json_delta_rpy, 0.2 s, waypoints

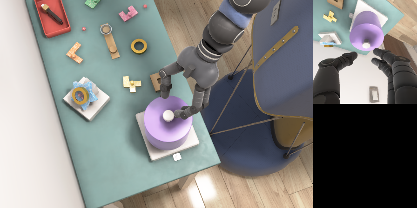R 438 230 243, 38 38 -84, -71 70 0, 41, tips 0 -32 177, 15 32 178, -15 31 178. Camera 472 556 1202, 1 -31 -95, -100 -4 0

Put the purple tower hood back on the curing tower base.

{"arm": {"position": {"x": -11.0, "y": -10.0, "z": 26.8}, "rotation": {"roll": -0.1, "pitch": 0.1, "yaw": 0.0}, "thumb": {"thumb_x": 0.0, "thumb_y": 0.5, "thumb_z": -0.4}, "index": {"index_x": 0.0, "index_y": -0.2, "index_z": 0.2}, "middle": {"middle_x": 0.0, "middle_y": 0.7, "middle_z": 0.2}}}
